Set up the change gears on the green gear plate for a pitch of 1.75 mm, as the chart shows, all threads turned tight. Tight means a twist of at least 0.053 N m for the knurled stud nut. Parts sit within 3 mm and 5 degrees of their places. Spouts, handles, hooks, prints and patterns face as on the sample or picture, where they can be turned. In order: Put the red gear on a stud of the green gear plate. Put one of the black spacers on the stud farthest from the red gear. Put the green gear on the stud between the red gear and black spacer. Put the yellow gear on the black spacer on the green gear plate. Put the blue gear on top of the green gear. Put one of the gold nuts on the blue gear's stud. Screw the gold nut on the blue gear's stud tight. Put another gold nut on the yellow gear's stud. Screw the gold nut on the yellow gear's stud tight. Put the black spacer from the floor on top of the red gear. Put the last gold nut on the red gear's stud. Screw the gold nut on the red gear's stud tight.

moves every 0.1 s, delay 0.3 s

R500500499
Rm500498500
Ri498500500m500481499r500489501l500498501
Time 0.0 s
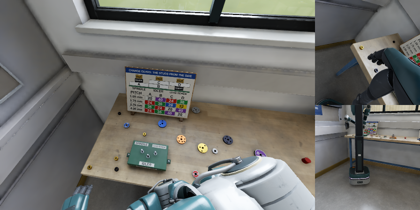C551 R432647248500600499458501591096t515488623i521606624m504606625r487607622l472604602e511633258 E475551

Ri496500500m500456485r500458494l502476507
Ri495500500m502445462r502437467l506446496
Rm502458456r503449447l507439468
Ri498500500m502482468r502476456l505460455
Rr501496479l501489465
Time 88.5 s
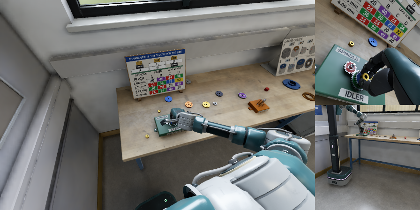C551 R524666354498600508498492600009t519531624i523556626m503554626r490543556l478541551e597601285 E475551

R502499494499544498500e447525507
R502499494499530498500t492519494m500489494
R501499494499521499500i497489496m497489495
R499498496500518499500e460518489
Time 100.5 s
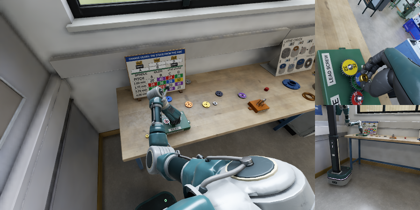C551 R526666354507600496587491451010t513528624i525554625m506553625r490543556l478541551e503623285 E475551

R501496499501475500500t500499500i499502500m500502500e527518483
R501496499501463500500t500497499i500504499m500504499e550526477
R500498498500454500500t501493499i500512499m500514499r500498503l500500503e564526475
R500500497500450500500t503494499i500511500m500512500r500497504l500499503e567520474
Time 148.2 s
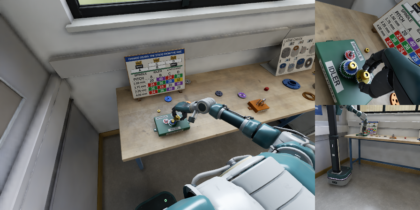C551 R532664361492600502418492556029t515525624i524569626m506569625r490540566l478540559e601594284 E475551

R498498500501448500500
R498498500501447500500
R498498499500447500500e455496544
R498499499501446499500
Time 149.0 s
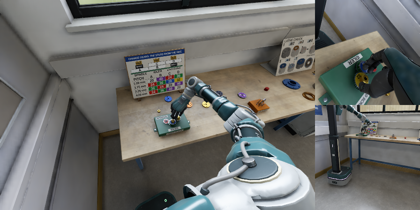C551 R532664361494600493430491429029t515525624i524569626m506568625r490540566l478540559e574599310 E475551

R500500500501450499500e481477520
R500500499500456499500e487479516
R500501498500469499500e492485510
R500501498500486500500
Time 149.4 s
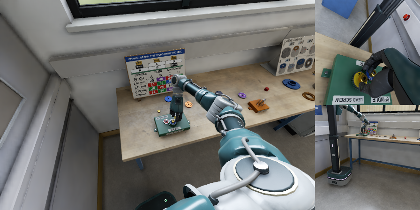C551 R531665361499600491500491400029t515525624i524569626m506568625r490540566l478540559e560594321 E475551

hold
R500499499500500500500
hold
R499500498t500505500i500494500m500495500
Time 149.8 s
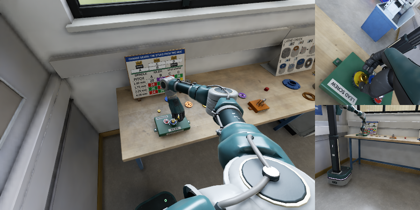C551 R532665361504600492544491410029t515525624i524569626m506568625r490540566l478540559e557587325 E475551

R498501496
Rt500505500i500494500m500495500
Rt499500500i500494500m500495500
R500500497i500494500m500495500
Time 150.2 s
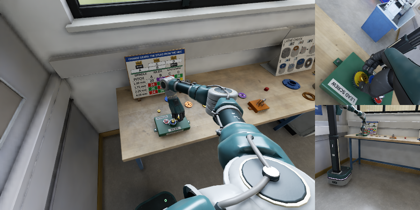C551 R532665361504600492544491411024t515527625i524566626m506566625r490540566l478540559e557587325 E475551

Ri500493500m500495500
R500500498500507500500i500493500m500495500
R500500498500521500500m500495500
R500500498500536500500i500499499m500495500
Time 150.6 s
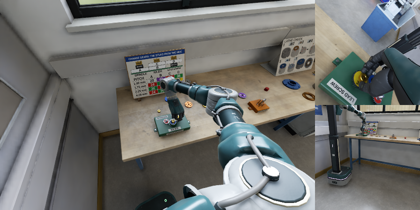C551 R531666360504600492544491410018t515526625i524558626m506560625r490540566l478540559e557588325 E475551

R501500498500547500500m500495500
R501501498500554500500t502509498i499494498m500499499e526502489
R501501498500557500500t503518496i498490497m500496497r500501498l501500498
R502500498500557500500t504525493i497487496m499493495r500500497
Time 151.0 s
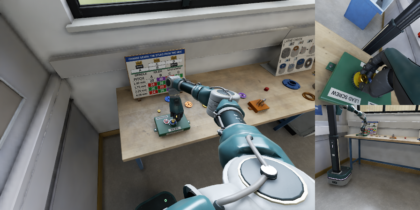C551 R531666360501600491508491401015t514525625i524555626m506554626r490540566l478540559e559589324 E475551

R502500497501557501500t504525493m499491495l501500497
R502501497501557501500t506524493m499490495r500500497
R503501497500558500500i496488495r500500497l500500498e550487465
R503501496499557500500t509523493m500489494r500500497l500500498
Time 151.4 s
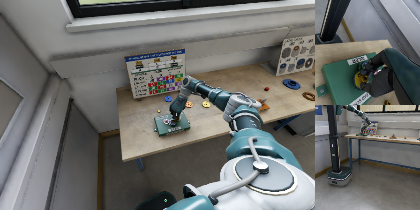C551 R531666360494600493433491426011t512527624i525553626m506555625r490540564l479540558e573590317 E475551

R503501496500556500500
R503501496500547500500t510521493i497486494m500487493r500500497l500501498e527475481
R502501495500532500500e515479492
R502501495500520500500t509519494i495484494r500501497l500501498e507486498
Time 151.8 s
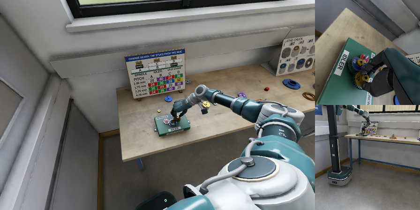C551 R531665361492600500400492500010t510530624i524554626m505556626r490540561l479540555e594585303 E475551

R502501494500515500500
R502501494500514499500i494483493l500501498
R502502494500514499500t506518494r500501499
R502502494500514499500
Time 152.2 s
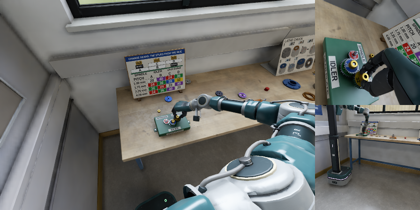C551 R531665362492600504410491543011t513531624i525556627m506557626r490540558l478541553e602576298 E475551

R502502493499514499500
R501502493499514499500i494481491r499502499e503506493
R501502493499516499500e504513488
R501502493500518499500e503517486
